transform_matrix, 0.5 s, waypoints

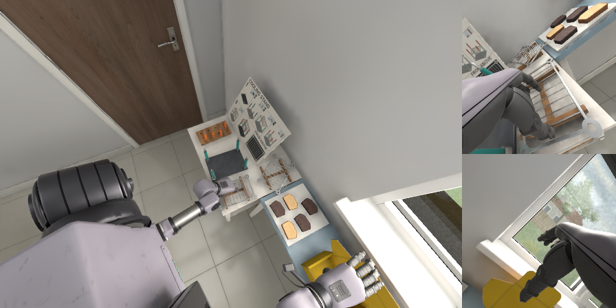R 427 -211 1128, 62 -24 -74, 75 -7 65, 96, tips 15 -12 123, 26 105 124, 5 106 125, -16 106 122, -40 102 103. L 298 224 814, 1 0 -100, -98 17 -1, 53, tips 15 0 125, 25 -92 126, 5 -44 74, -11 -40 66, -27 -38 59. Base. Head 55 65. Camera 195 50 1722, 24 35 -90, 82 -57 0
right matrix: 0.206 0.755 0.623 0.427 0.969 -0.067 -0.239 -0.211 -0.138 0.653 -0.745 1.128; gripper: 0.096; thumb: 0.015 -0.012 0.123; index: 0.026 0.105 0.124; middle: 0.005 0.106 0.125; ring: -0.016 0.106 0.122; little: -0.040 0.102 0.103
left matrix: -0.172 -0.985 0.010 0.298 -0.985 0.172 -0.005 0.224 0.003 -0.011 -1.000 0.814; gripper: 0.053; thumb: 0.015 0.000 0.125; index: 0.025 -0.092 0.126; middle: 0.005 -0.044 0.074; ring: -0.011 -0.040 0.066; little: -0.027 -0.038 0.059
base: 0.000 0.000 0.000
head: 0.966 1.127

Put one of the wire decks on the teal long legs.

left matrix: -0.172 -0.985 0.011 0.298 -0.985 0.172 -0.004 0.224 0.002 -0.012 -1.000 0.802; gripper: 0.054; little: -0.027 -0.037 0.059
head: 0.963 1.127
